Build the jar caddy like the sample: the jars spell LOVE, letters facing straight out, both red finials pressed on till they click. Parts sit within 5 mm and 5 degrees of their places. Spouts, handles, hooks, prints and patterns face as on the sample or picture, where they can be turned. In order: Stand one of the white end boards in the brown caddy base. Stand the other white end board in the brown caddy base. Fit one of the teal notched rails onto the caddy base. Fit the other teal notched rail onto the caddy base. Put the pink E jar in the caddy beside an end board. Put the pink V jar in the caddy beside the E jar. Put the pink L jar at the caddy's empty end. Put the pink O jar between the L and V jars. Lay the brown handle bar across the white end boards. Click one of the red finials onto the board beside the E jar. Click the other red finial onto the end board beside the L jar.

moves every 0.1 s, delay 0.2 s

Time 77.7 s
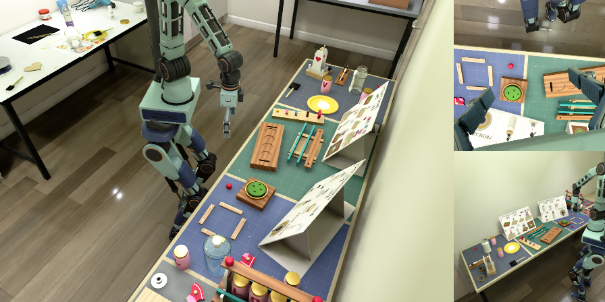C544 R504717510499600500513500599138e453595559

hold
B500501500
B501503499
B503506497
B504509496
B505511495
B507514494
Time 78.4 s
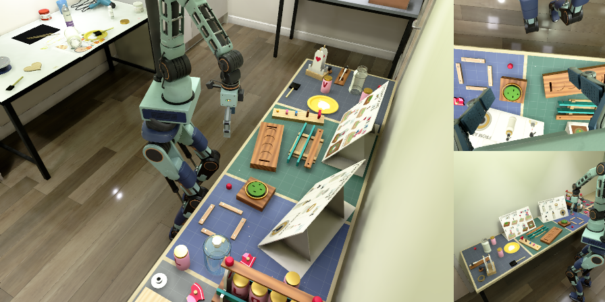C544 R504717511500600500514500599138e454595561

B508517492
B509520491
B510522490
B511524489
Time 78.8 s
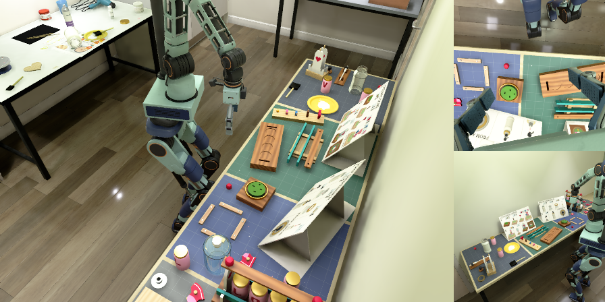C544 R507717516499600500516500599138e459595567

B512526488
B513528487
B514530487
B515532486
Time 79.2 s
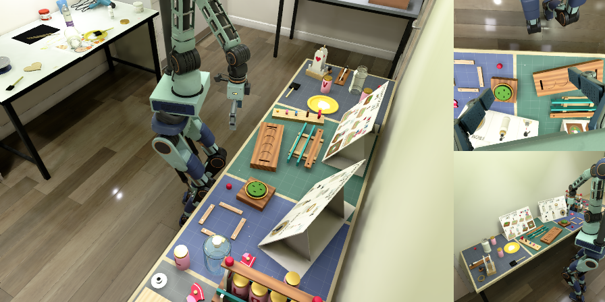C544 R512717524500600500519500598138e465595577

B515534485
B516535484
B517536484
B518537483
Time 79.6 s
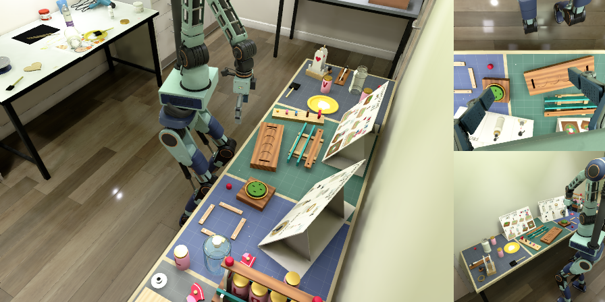C544 R519717534500600500523500597138e475595589

B518538483
B518539482
B517539482
B518539482
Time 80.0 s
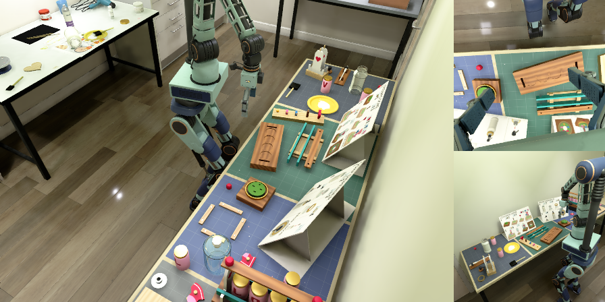C544 R527717545500600500528500596138e486595602

B519540482
B518538483
B518539483
B518538483
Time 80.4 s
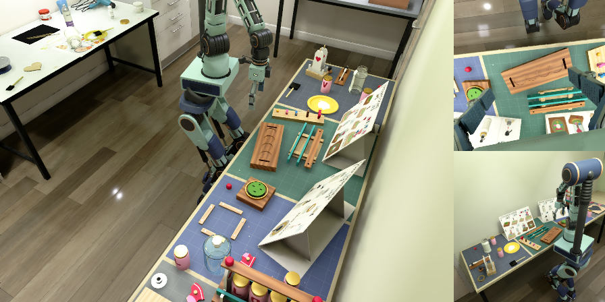C544 R536717556500600500534500594138e498595615

B517537483
B516535484
B516535484
B515533485
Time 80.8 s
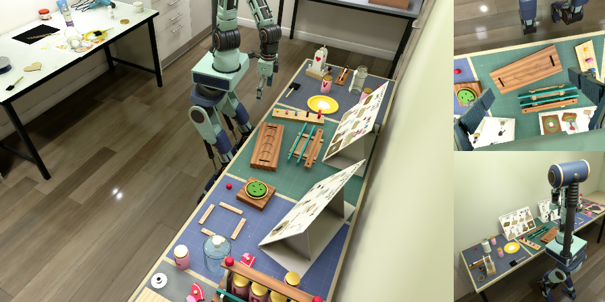C544 R545717566500600500538500592138e511595627

B515532486
B514530487
B513528487
B512526488
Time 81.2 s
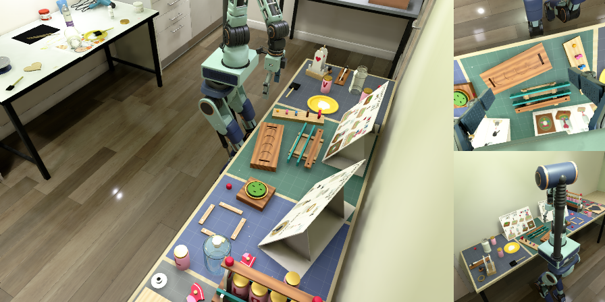C544 R554717574500600500542500591138e522595637

B511524489
B510521490
B508518492
B507516493
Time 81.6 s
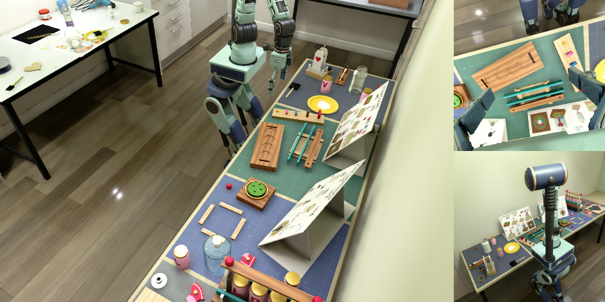C544 R561717580500600500546500589138e530595644

B506513494
B505511495
B503508497
B502505498
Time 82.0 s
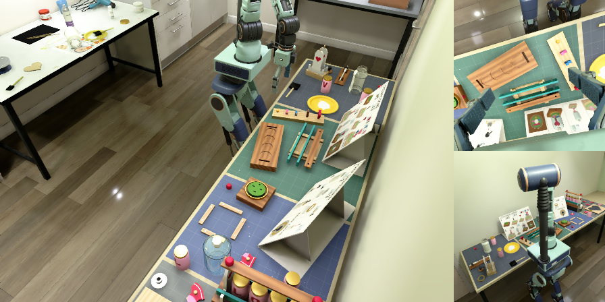C544 R565717584500600500548500588138e535595648

hold
hold
hold
hold
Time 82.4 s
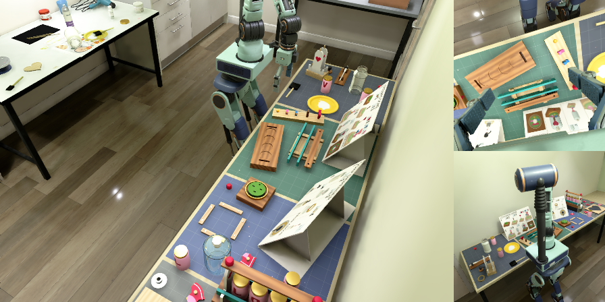C544 R566717585499600500548500588138e536595649

hold
hold
R502500500
R506499501
R511499502500501500500
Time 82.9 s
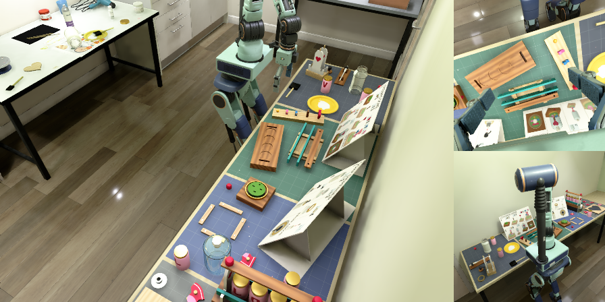C544 R566717585500600500548500588138e536595648

R516499503
R521499504500501500500
R525498506500502500500
R529497508
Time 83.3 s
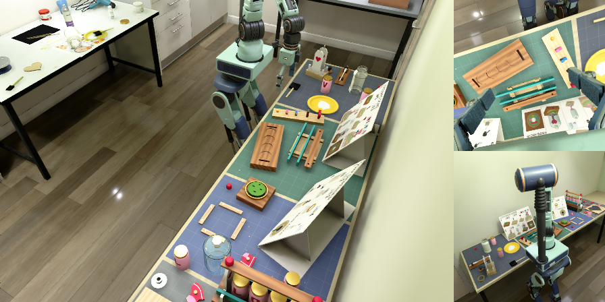C544 R571716586499600500549500587138e538595647

R533497511500502499500
R538498515500502499500
R540498518501502499500e512501498
R542497522501503499500e514502500
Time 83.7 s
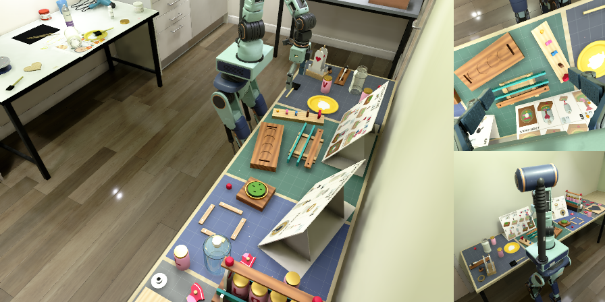C544 R585715590500600500552500585138e540595646

R545496528500503499500
R545497532500503500500
R544497537501503500500
R545497542501503499500e517502505
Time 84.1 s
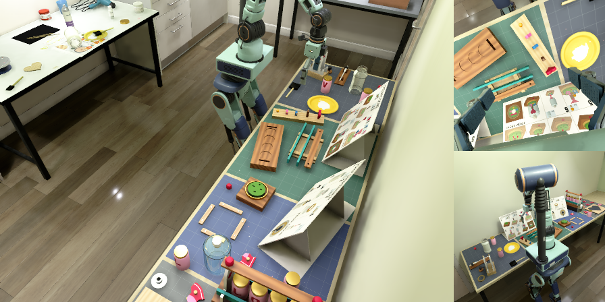C544 R603714600500600500556500583138e547596645

R544496547500503499500e517502509
R540497552500503499500e516503509
R536497555501504499500e515503510
R533497559501504499500e516503513
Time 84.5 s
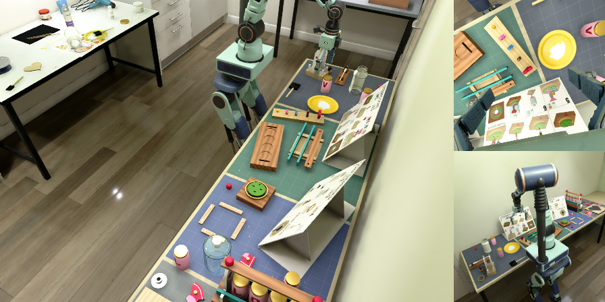C544 R623712619499600500560500580138e554598648

R529498561501503500500e515503514
R524498564501503500500e514503515
R519498564500503499500e511503517
R514498563500503499500e509503518
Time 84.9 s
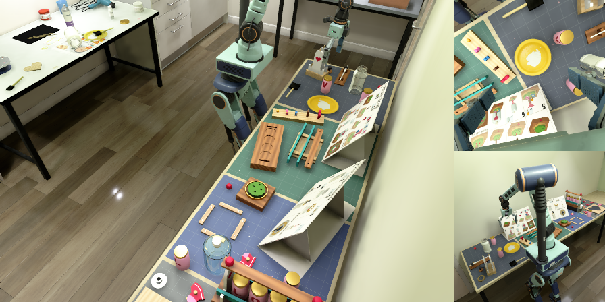C544 R636711644499600500564500577138e561599654

R509498561501503500500e508504518
R505498557501503500500e506503517
R502498556e505503517
R499499552501502499500e503502516
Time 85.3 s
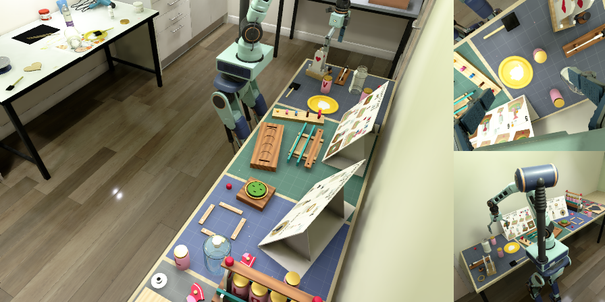C544 R642710671499600500568501574138e565601662

R497499546501502499500e502502515
R496499540501502500500e501502513
R495499536
R494500529500501500500
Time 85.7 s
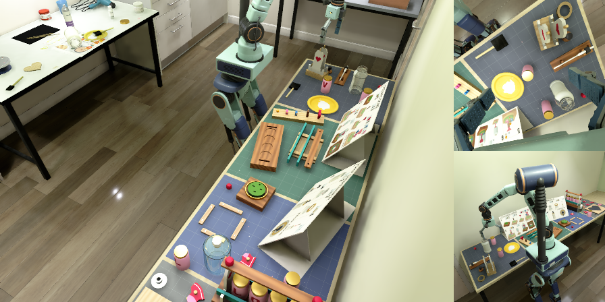C544 R641710693500600500570500571138e567602669

R495499523
R496499516501501500500
R498500509
R499500504
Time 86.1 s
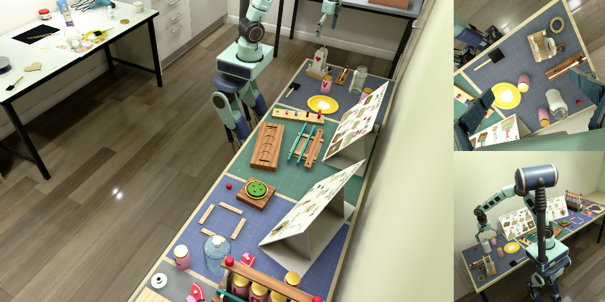C544 R639709705500600499571500570138e567602672

R500500501500500500500
R500500500
hold
R500501501500500500460
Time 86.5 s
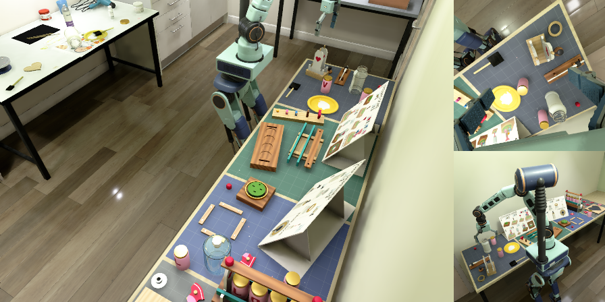C544 R639709707500600500572500570138e567603672

R504508508500499500460
R510517517500497500460
R515525526500496500460
R518530532500496500460
R517528530500496500460
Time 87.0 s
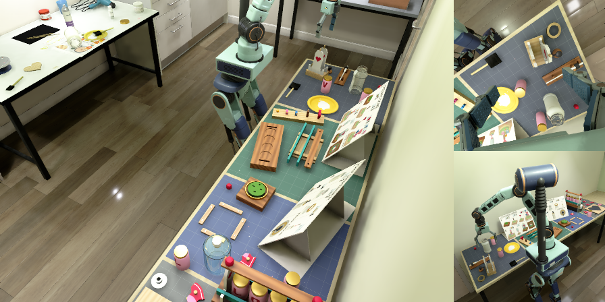C544 R642714712500600500570500572109e574607677

R513522523500497500460
R507513513501498499460
R502504505501499499467
hold
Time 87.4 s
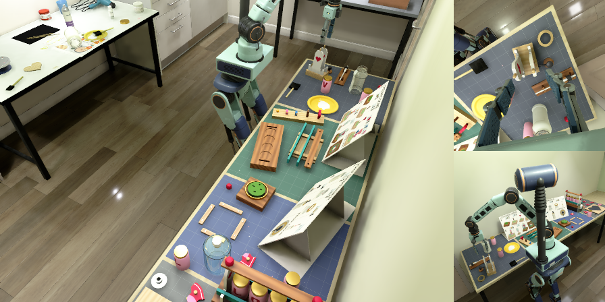C544 R648725723499600499566501575051e583614684

hold
R501515500500501500500
R501530499
R501538499500501500500
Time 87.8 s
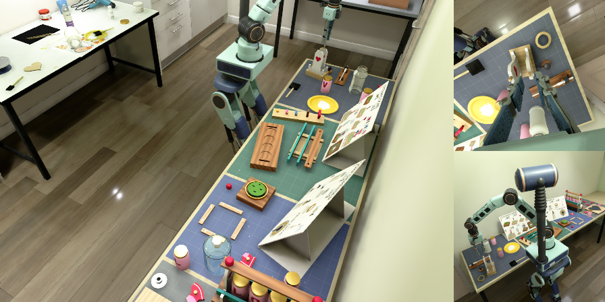C544 R649726724500600500566500575026e584615684

R501536500
R500530500
R500521500
R500510499
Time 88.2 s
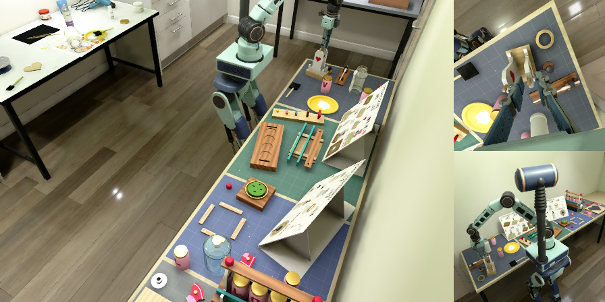C544 R649742724499600500567500575026e589621687

hold
hold
hold
R500500500500500500474
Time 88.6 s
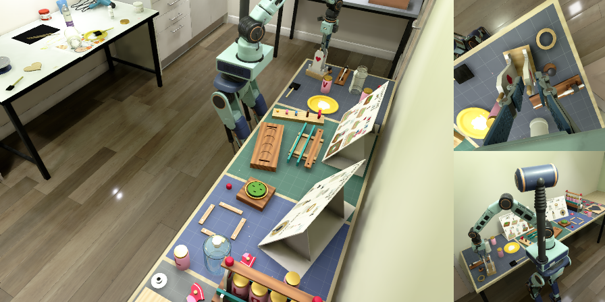C544 R649746723500600500567500575026e590622687

hold
hold
hold
hold
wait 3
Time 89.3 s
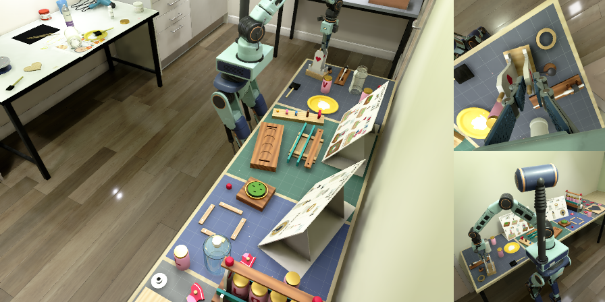C544 R649746723500600500567500575009e590622687

hold
hold
R500491500
R500480500
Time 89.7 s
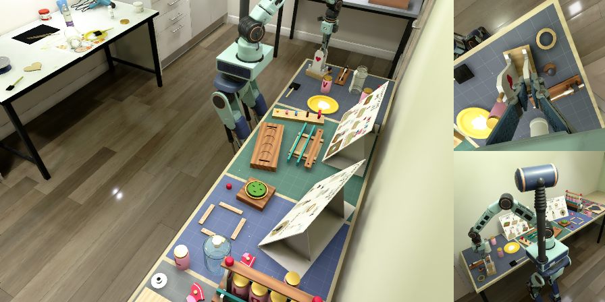C544 R649746723500600500567500575008e590622687

R500468498
R500461496
R501454491500499500500
R502449487
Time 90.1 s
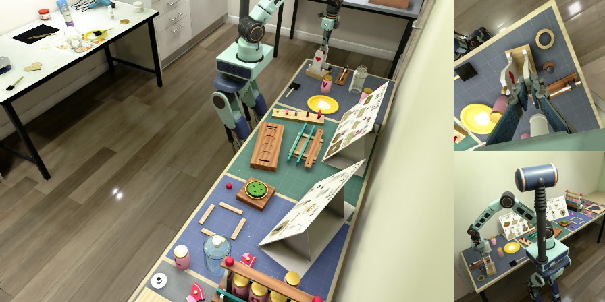C544 R649736723500600500567500575008e585617685

R502447485
R502449484500499501500
R502452482
R503457478500498500500
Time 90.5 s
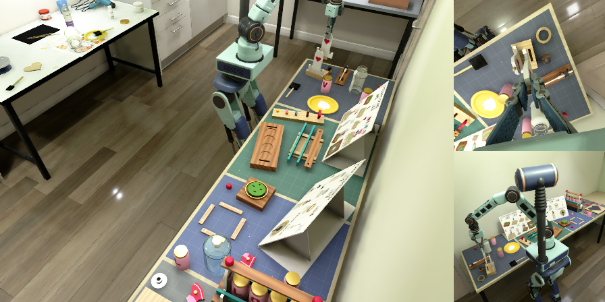C544 R650714717500600501566499575008e578609678

R504471471
R504487463499498500500
R503501454499497501500
R502507448500496500500
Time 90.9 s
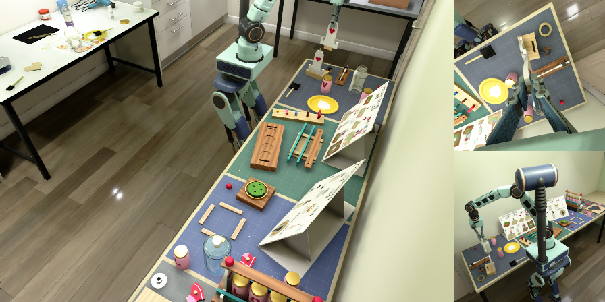C544 R651698706500600501564499577008e573605672

R500510447500496500500
R498510448499496500500
R496511448499496500500
R494511448499496500500
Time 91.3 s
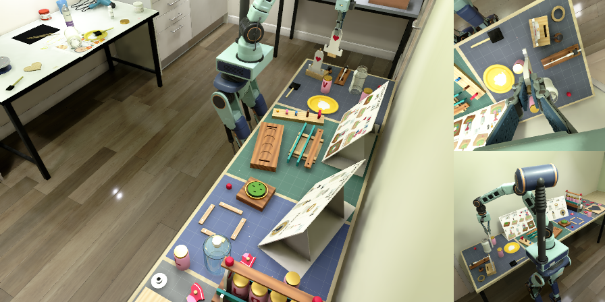C544 R651701684500600501559500581008e570603664

R491512447499496500500
R489512448500496500500
R486511449500496500500
R483511450499496500500
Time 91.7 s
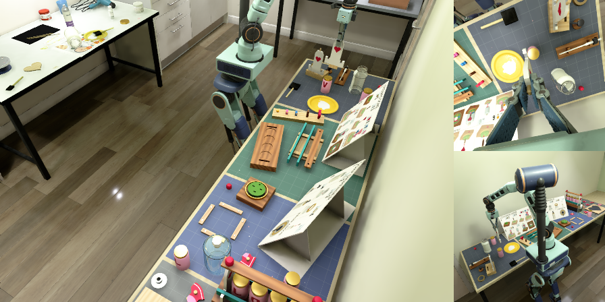C544 R648707661500600500554500584008e567601658

R480512451499496500500
R478513451499496500500
R474513452499496500500
R472512455499496500500
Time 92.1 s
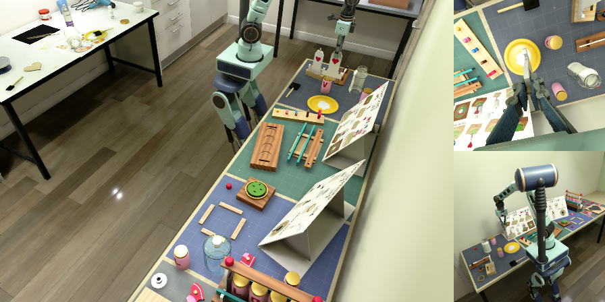C544 R640712640500600501549499587008e564600652

R470511458499496500500
R467512458499495501500
R465512461500496501500
R462512463500496501500
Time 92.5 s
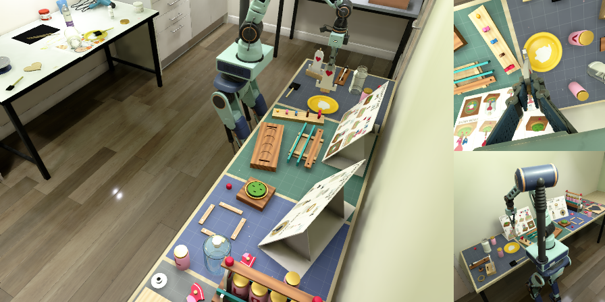C544 R627717620501600500543500590008e559599648

R459512464499496500500
R459511467499496500500
R457511469499496501500
R455511470499496501500
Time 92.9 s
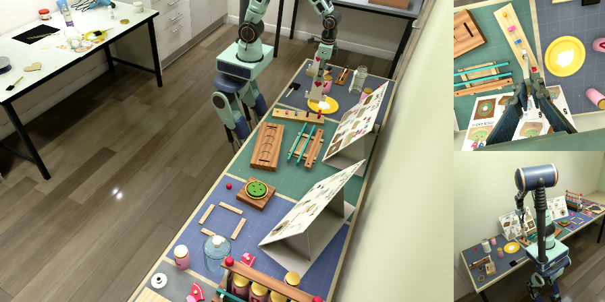C544 R610723604501600500537499593008e554598644

R454511472500496501500
R453511474500496500500
R453510477499496500500
R450510478499496501500
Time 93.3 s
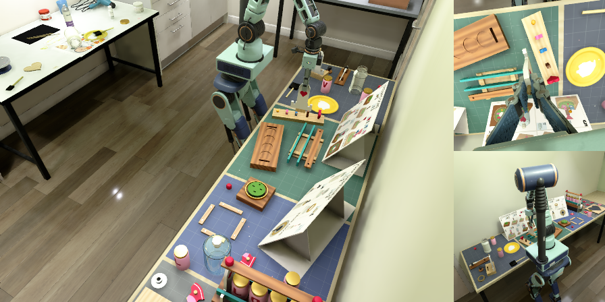C544 R591727592501600501531499595008e550598641

R450510480500497501500
R453511482500497501500
R460513486499497501500
R470514490499498501500e504504488
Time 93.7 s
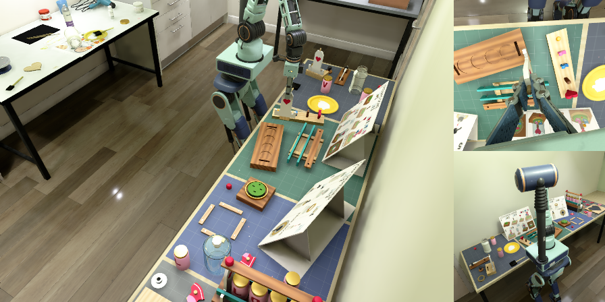C544 R570732583501600501526499597008e546598637

R485510495
hold
hold
R500499500
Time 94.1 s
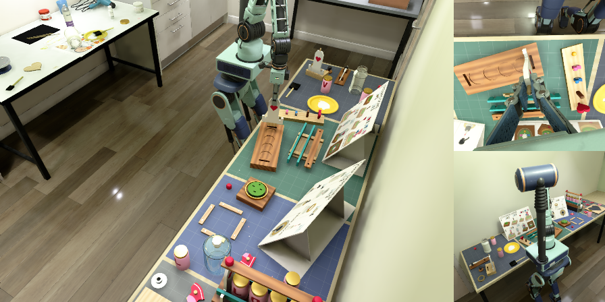C544 R559737579501600500524500597008e548599634

R500501501
R503506504501499500500
R505511507
R504509505501499501500
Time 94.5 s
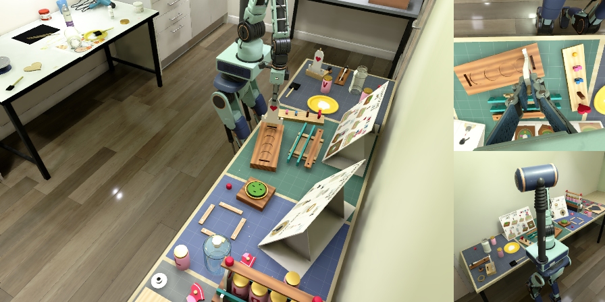C544 R559737580500600500524500597008e548599633

hold
hold
hold
R500500501500500499500
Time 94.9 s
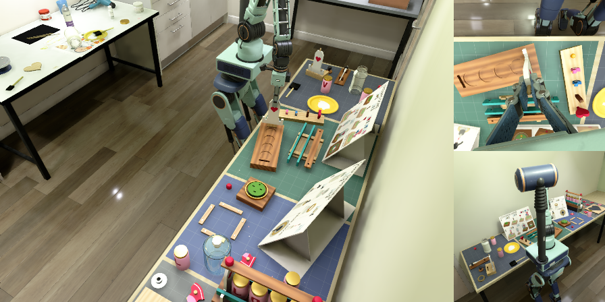C544 R560740581499600501522499597008e550600632

hold
R500501500
R500503500
R500505500
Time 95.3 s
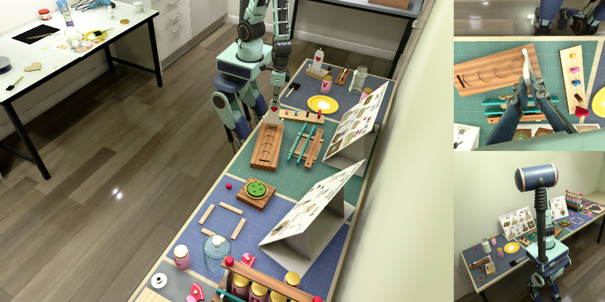C544 R560740582500600501522499597008e549600632

R500505500
R500506500
R500506501
R500507501
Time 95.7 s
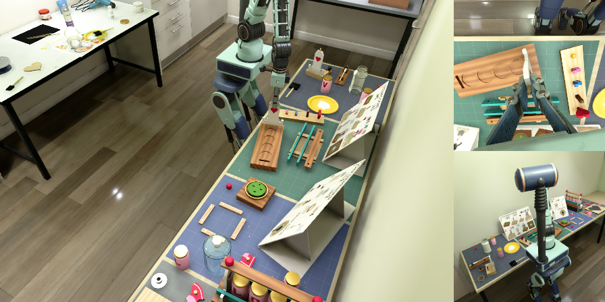C544 R560742582500600501522499597008e550600630

R500508501
R500509500
R500510500
R500510501
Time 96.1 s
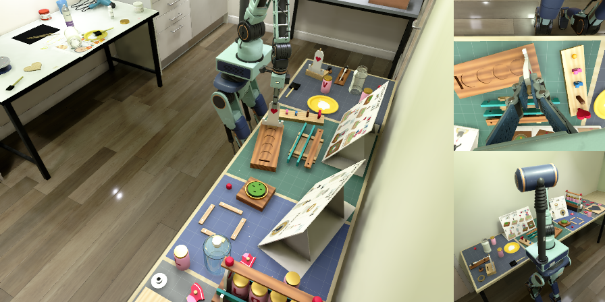C544 R560743582500600501522499597008e551601629

R500510501
R500509501
hold
hold
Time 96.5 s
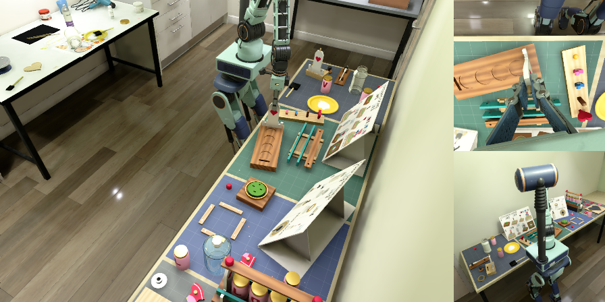C544 R560746582500600501522499597008e552602627

R500503501
R500502501500500500516
hold
hold
hold
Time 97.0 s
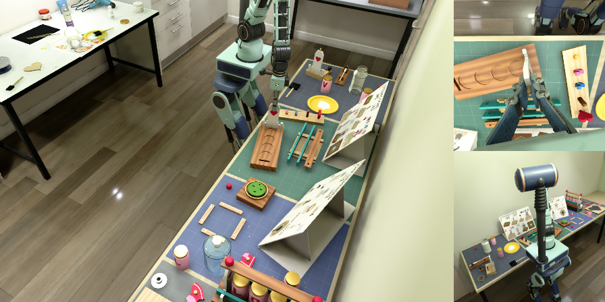C544 R560746582500600501522499597011e552602627

hold
hold
R500484499
R500468500
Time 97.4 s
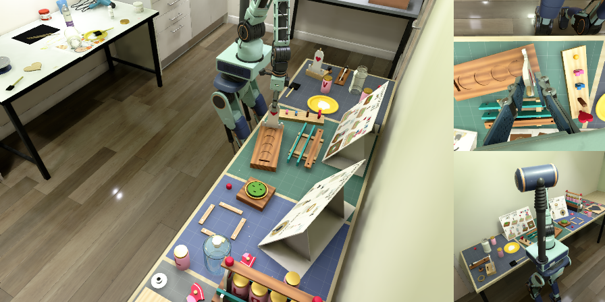C544 R560746582500600501522499597024e552602627

R503460501
R507461502500501500500
R519472504501502500500
R533483507501502500500
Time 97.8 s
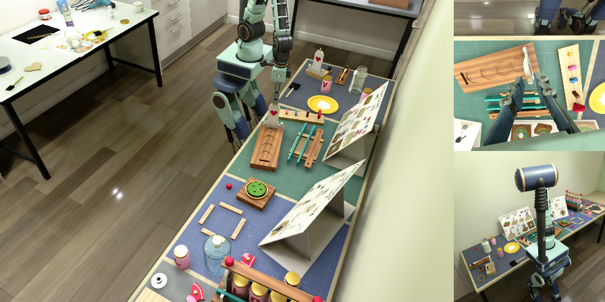C544 R562731582500600500523499597024e544597639

R544492511500503500500
R549497515500503500500
R550499519500504500500
R550500522500504500500
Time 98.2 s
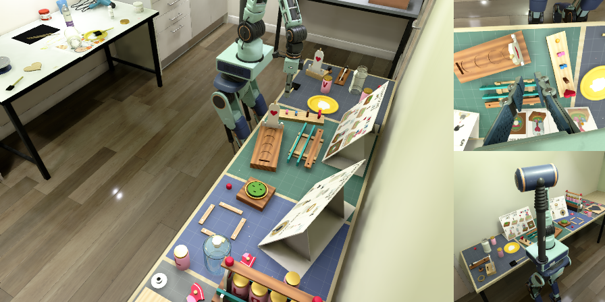C544 R579726586500600500527500596024e547597642

R548500527500504499500
R543500532501504499503
R539499537501505499500
R535499541500505499500
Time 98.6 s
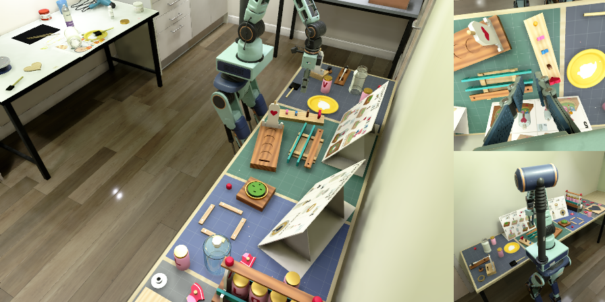C544 R599726598499600500533500594024e553598643

R530500544500505499500
R528500547501505499500
R525499547501505499500
R524499548501505499500
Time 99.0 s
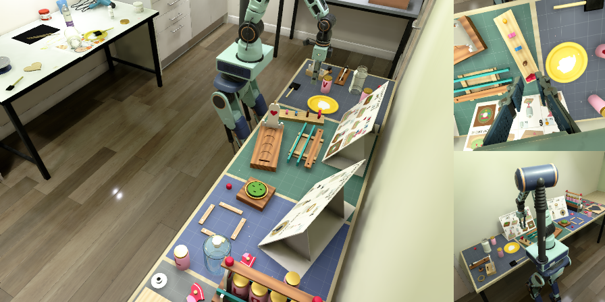C544 R613726616500600500540500592027e556598648

R523499549500505500500
R521500549501504500500
R520500550501504500500
R518500549501505500500
